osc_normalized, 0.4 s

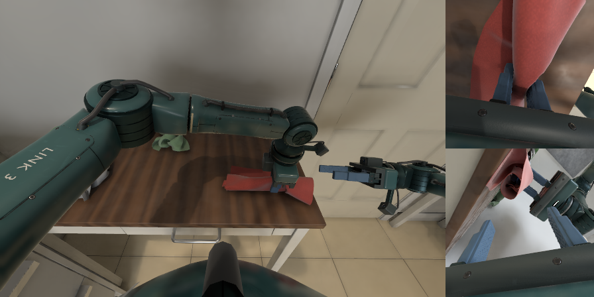R 424 -291 914, 14 99 -6, -78 15 61, 76. L 412 -143 875, 8 -1 -100, -99 9 -8, 18. Base. Head 0 42. Camera 113 0 1278, 74 0 -67, 0 -100 0

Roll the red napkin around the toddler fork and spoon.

[0.000, 0.000, 0.000, -0.134, -0.907, 0.053, -0.45, -0.018, 0.001, -0.020, 0.016, 0.093, 0.006, 0.77, 0.000, 0.000, 0.000, 0.000, 0.000]
